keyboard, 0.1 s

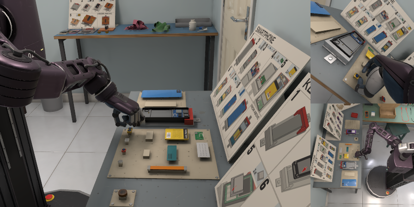R -89 409 740, 0 100 0, 100 0 -7, 8, tips 14 25 90, 15 54 91, 5 37 62, -9 34 55, -18 33 50. Base. Camera 1234, -1 41 91, 100 4 0

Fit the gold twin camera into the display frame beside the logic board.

> f3
